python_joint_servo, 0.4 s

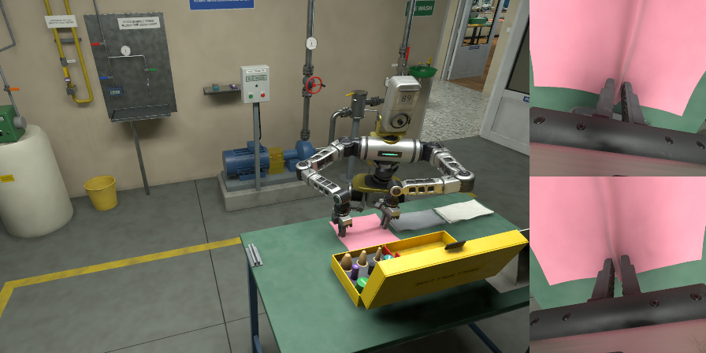R joints 75 46 -78 90 -94 90 -73, 479 -218 17, -5 10 -99, 90 45 0, 12. L joints 90 16 -99 103 -95 76 24, 384 -21 16, 5 -10 -99, -90 -45 0, 12. Torso joints 367. Base. Camera 1784 -320 1037, -85 -17 -49, -19 98 -2
right.servo_j([1.317, 0.799, -1.359, 1.575, -1.643, 1.565, -1.277])
right.gripper.move(0.012)
left.servo_j([1.568, 0.273, -1.724, 1.795, -1.653, 1.320, 0.426])
left.gripper.move(0.012)
torso.move(0.367)
base.move(0.000, 0.000, 0.000)

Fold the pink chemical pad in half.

right.servo_j([1.315, 0.795, -1.364, 1.574, -1.651, 1.563, -1.274])
right.gripper.move(0.002)
left.servo_j([1.563, 0.270, -1.729, 1.787, -1.653, 1.320, 0.418])
left.gripper.move(0.003)
